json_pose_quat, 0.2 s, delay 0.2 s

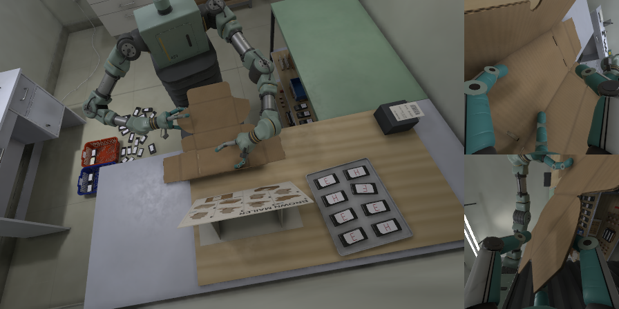R 370 -92 939, 22 98 1, -48 11 -87, 39, tips 0 -28 147, 24 13 146, -24 14 147. L 615 22 892, -17 -75 -64, -14 -62 77, 120, tips 0 68 147, 59 -34 147, -58 -34 147. Base. Camera 1062 -12 1785, -44 4 -90, 36 92 -13
{"right": {"position": [0.370, -0.092, 0.939], "rotation": [0.702, -0.658, 0.252, 0.105], "gripper": 0.039, "thumb": [0.000, -0.028, 0.147], "index": [0.024, 0.013, 0.146], "middle": [-0.024, 0.014, 0.147]}, "left": {"position": [0.615, 0.022, 0.892], "rotation": [0.423, 0.900, -0.098, -0.047], "gripper": 0.120, "thumb": [0.000, 0.068, 0.147], "index": [0.059, -0.034, 0.147], "middle": [-0.058, -0.034, 0.147]}, "base": [0.000, 0.000, 0.000]}

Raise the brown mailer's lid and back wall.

{"right": {"position": [0.374, -0.093, 0.937], "rotation": [0.701, -0.658, 0.253, 0.106], "index": [0.024, 0.014, 0.146]}, "left": {"position": [0.616, 0.023, 0.876], "rotation": [0.420, 0.902, -0.094, -0.046], "gripper": 0.137, "index": [0.066, -0.051, 0.142], "middle": [-0.059, -0.049, 0.145]}}
